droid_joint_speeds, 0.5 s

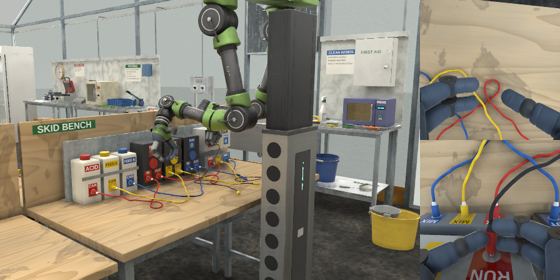R joints -4 9 85 -45 -94 -93, 522 -277 159, -1 -9 -100, -7 99 -9, 4, tips 0 -10 127, 12 11 130, -12 12 131. L joints 10 -21 123 -43 -103 -115, 261 333 204, -25 0 -97, 0 100 0, 24, tips 0 21 130, 12 -20 130, -12 -20 130. Torso joints 830. Base. Camera -921 1420 546, 65 -74 -16, -75 -66 0

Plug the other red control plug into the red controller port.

[0.00, 0.04, -0.06, 0.00, 0.02, 0.03, 1.00, 0.000, 0.000, 0.000, 0.000, 0.000, 0.000, 0.000, 0.000, 0.000, 0.00, 0.00, 0.00, 0.00, 0.00, 0.00, 0.81, 0.000, 0.000, 0.000, 0.000, 0.000, 0.000, 0.000, 0.000, 0.000, 0.000, 0.000, 0.000, 0.000]
